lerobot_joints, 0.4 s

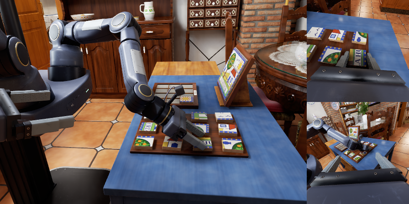R joints 76 21 5 105 52 90 41, 323 -417 242, 64 74 -23, 73 -67 -14, 110. L joints -26 93 30 57 59 -60 107, 626 -197 34, 80 2 -60, 2 -100 0, 55. Torso joints 463. Base. Camera 577 -806 435, -13 90 -41, 99 12 -5
{"right_j1.pos": 75.6, "right_j2.pos": 21.3, "right_j3.pos": 5.2, "right_j4.pos": 105.1, "right_j5.pos": 51.9, "right_j6.pos": 90.1, "right_j7.pos": 41.1, "right_grip.pos": 100, "left_j1.pos": -26.1, "left_j2.pos": 92.9, "left_j3.pos": 29.5, "left_j4.pos": 57.4, "left_j5.pos": 59.1, "left_j6.pos": -59.6, "left_j7.pos": 107.3, "left_grip.pos": 50, "t1.pos": 462.7, "forward.pos": 0.0, "left.pos": 0.0, "turn_left.pos": 0.0}

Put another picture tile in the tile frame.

{"right_j1.pos": 75.6, "right_j2.pos": 21.2, "right_j3.pos": 5.2, "right_j4.pos": 105.1, "right_j5.pos": 51.9, "right_j6.pos": 90.1, "right_j7.pos": 41.1, "right_grip.pos": 100, "left_j1.pos": -24.4, "left_j2.pos": 88.9, "left_j3.pos": 29.8, "left_j4.pos": 62.4, "left_j5.pos": 58.2, "left_j6.pos": -57.1, "left_j7.pos": 105.5, "left_grip.pos": 42, "t1.pos": 462.8, "forward.pos": 0.0, "left.pos": -0.1, "turn_left.pos": 0.0}
